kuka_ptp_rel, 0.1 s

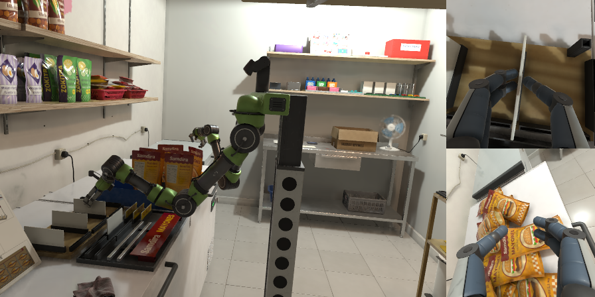R joints 50 20 127 12 -70 131, 451 -681 1104, 25 -74 -63, -90 6 -42, 42, tips 0 -30 146, 12 29 147, -12 29 147. L joints 2 32 87 36 -86 86, 761 187 934, 57 9 -82, 5 -100 -8, 8, tips 0 13 145, 12 -13 146, -12 -13 146. Torso joints 548. Base. Camera 14 1624 1477, 11 -98 -17, -99 -12 6

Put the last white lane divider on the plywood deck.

R: GRIP(42.4)
L: GRIP(13.1)
L: SET_index({index_x 0.0, index_y -1.0, index_z -0.1})
L: SET_middle({middle_x 0.0, middle_y -1.0, middle_z -0.1})
